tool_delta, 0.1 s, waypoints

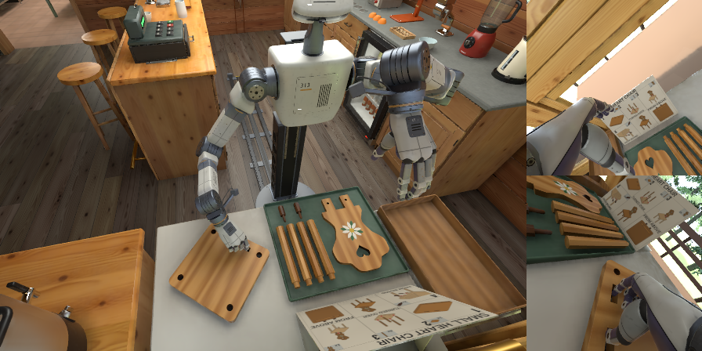R -101 890 424, 0 100 1, 74 0 -67, 39, tips 6 9 124, 19 82 127, 6 43 71, -10 40 63, -21 39 57. L 276 415 360, 0 100 0, -23 0 97, 96, tips 15 12 123, 21 -106 124, 4 -106 125, -13 -107 122, -28 -104 102. Base. Camera 916, 0 76 65, 100 1 0

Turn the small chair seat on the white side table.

R497513501499500519502t509500501i497502500m500500498r500500498l501500499 L500500500 B499500500
